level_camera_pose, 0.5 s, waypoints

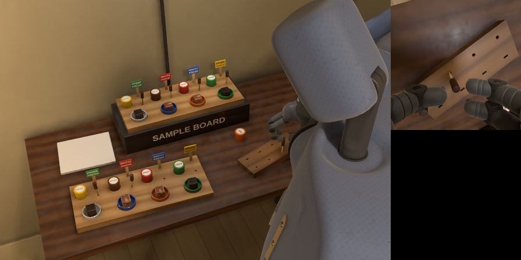R 272 1208 1303, -27 96 11, -96 -28 2, 22, tips 0 -23 158, 15 22 160, -15 22 160. Base. Camera 1298, -2 66 75, 100 4 0
R568802576473596511404472502022t500500500i500500500m500500500 B500500500

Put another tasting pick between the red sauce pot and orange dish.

R568809576473595512404472501023t500501500
